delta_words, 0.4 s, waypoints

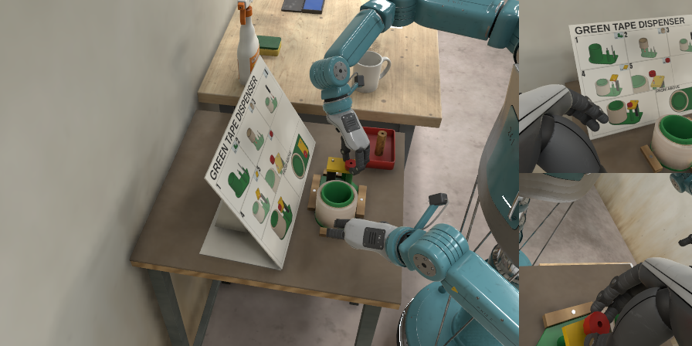R 192 885 871, 0 100 1, 42 1 -91, 21, tips 14 27 124, 25 62 126, 6 63 125. L 177 812 614, 12 79 60, 98 0 -20, 84, tips 15 3 124, 21 -96 125, 4 -96 125. Base. Camera 989, -2 72 69, 100 3 0

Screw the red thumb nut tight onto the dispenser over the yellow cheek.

R right 1 up 1 tipnear 1 cw 38 close 14t502518495i498490497m500492497 L right 0 tipaway 0 open 1t500501500i500500500m500500500 B500500500
